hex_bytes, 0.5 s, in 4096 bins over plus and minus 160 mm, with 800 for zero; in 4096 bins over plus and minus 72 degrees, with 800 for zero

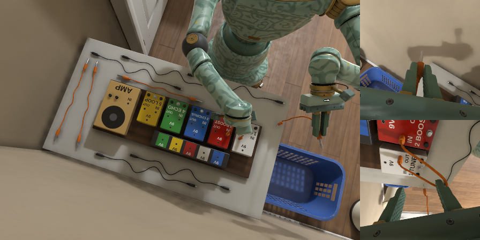R 243 945 160, 35 94 4, -14 1 99, 56. L 434 800 103, 9 46 -88, -99 -1 -11, 12. Base. Camera 1944, 0 98 17, 100 0 0

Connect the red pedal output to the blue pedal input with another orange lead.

7FD8007F87FD8027FC79F8008007FA800800800FFF4F3682846
